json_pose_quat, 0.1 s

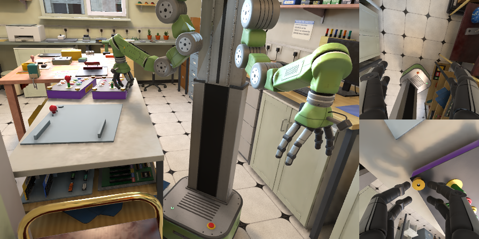R 67 -524 74, -14 -2 -99, 17 -99 0, 34, tips 18 -25 147, 18 25 146, -18 24 146, -18 -24 147. L 417 462 138, 0 0 -100, 79 -62 0, 126, tips 18 74 147, 18 -74 147, -18 -74 147, -18 74 147. Base. Camera 1109 442 494, -80 -45 -41, -50 86 3
{"right": {"position": [0.067, -0.524, 0.074], "rotation": [0.005, 0.994, 0.086, -0.070], "gripper": 0.034, "thumb": [0.018, -0.025, 0.147], "index": [0.018, 0.025, 0.146], "middle": [-0.018, 0.024, 0.146], "ring": [-0.018, -0.024, 0.147]}, "left": {"position": [0.417, 0.462, 0.138], "rotation": [0.000, 0.899, 0.438, -0.001], "gripper": 0.126, "thumb": [0.018, 0.074, 0.147], "index": [0.018, -0.074, 0.147], "middle": [-0.018, -0.074, 0.147], "ring": [-0.018, 0.074, 0.147]}, "base": [0.000, 0.000, 0.000]}

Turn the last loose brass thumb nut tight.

{"right": {"position": [0.072, -0.532, 0.073], "rotation": [0.025, 0.936, 0.345, -0.065]}, "left": {"rotation": [0.001, 0.899, 0.438, -0.001]}}
